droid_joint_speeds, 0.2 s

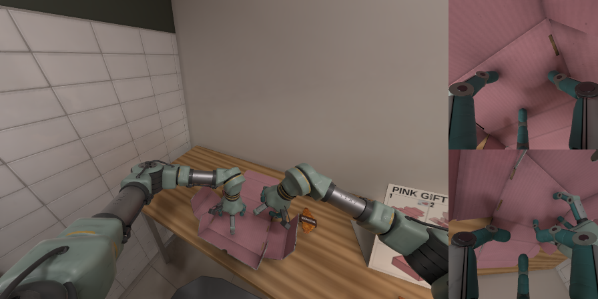R joints 74 19 -78 96 -133 90 144, 521 36 912, 14 36 -92, 8 92 38, 46, tips 0 -31 133, 27 16 133, -27 15 132. L joints 73 34 -90 98 -135 98 118, 492 157 817, 0 -1 -100, 12 99 -1, 92, tips 0 55 146, 46 -28 146, -46 -28 146. Torso joints 370. Base. Camera 107 34 1427, 79 32 -52, 38 -93 0

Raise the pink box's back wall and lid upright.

[0.03, -0.16, -0.02, -0.72, -0.10, -0.35, -0.46, 0.67, 0.000, 0.000, 0.000, 0.000, 0.000, 0.000, 0.000, 0.000, 0.000, 0.00, 0.00, 0.00, 0.00, 0.00, 0.00, 0.00, 0.46, 0.000, 0.000, 0.000, 0.000, 0.006, 0.004, 0.005, 0.002, 0.004, 0.000, 0.000, 0.000, 0.00]
